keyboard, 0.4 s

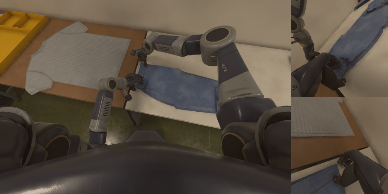R -18 612 536, 8 99 -14, -47 16 87, 41, tips 15 19 124, 21 75 125, 4 75 125, -12 76 122, -28 77 109. L -48 613 345, 16 98 14, -72 21 -66, 41, tips 15 -19 124, 21 -75 125, 4 -75 125, -12 -76 121, -27 -77 109. Base. Head 0 66. Camera 1458, 0 91 40, 100 0 0

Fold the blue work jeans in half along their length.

R> d1 f1 L> f1
